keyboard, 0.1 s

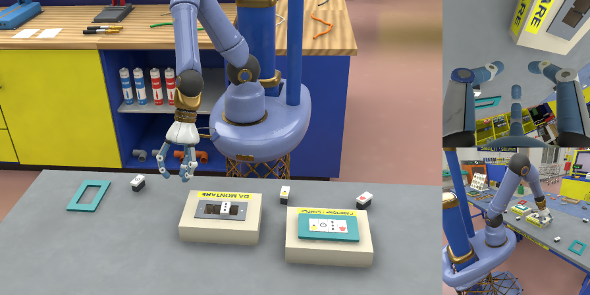R -161 749 1065, -19 90 -38, -27 -42 -87, 44, tips 0 -30 146, 26 15 146, -26 15 146. Base. Camera 847, -3 53 85, 100 6 0

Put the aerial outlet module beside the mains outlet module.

> a15 w16 e1
